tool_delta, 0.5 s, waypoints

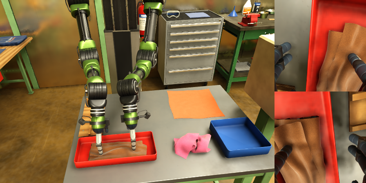R -182 672 650, 0 100 8, 0 -8 100, 104, tips 0 -62 145, 12 60 147, -12 60 147. L -49 672 668, -1 100 8, 13 8 -99, 104, tips 0 61 146, 12 -60 147, -12 -60 146. Base. Camera 1560, -2 54 84, 100 4 0

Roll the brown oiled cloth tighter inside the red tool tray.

R497483498500500500501t500500501i500500500m500500500 L500515500500500500501t500502500i500500500m500500500 B500500500
